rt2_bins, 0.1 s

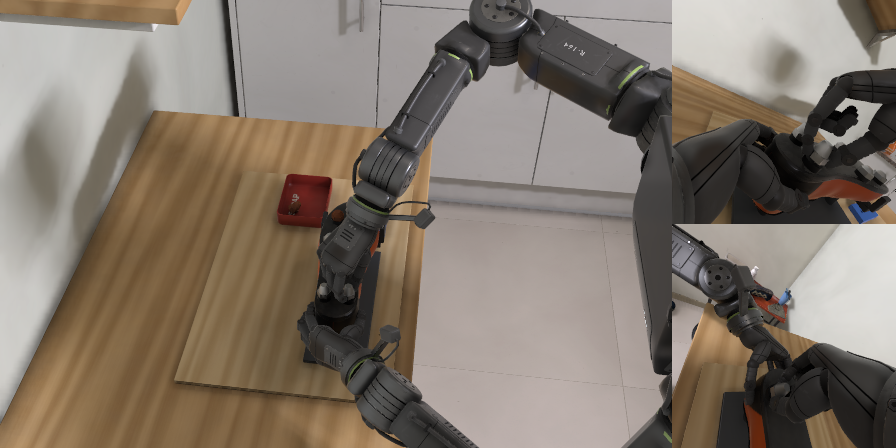R 516 -64 153, -1 -1 -100, 59 80 -2, 4, tips 12 28 104, 15 53 105, 5 36 57, -8 33 51, -17 33 46. L 532 -58 107, -1 -97 -26, -100 1 0, 59, tips 13 -5 105, 18 -77 106, 4 -76 105, -10 -74 102, -23 -73 92. Base. Camera 408 816 1118, 10 -72 -68, -99 -14 0

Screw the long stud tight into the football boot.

0 129 128 128 128 127 88 255 128 128 128 128 128 128 128 128 128 128 128 128 128 128 128 128 128 128 128 128 128 115 128 128 128 128 128 128 128 128 128 128 128 128 128 128 128 128 128 128
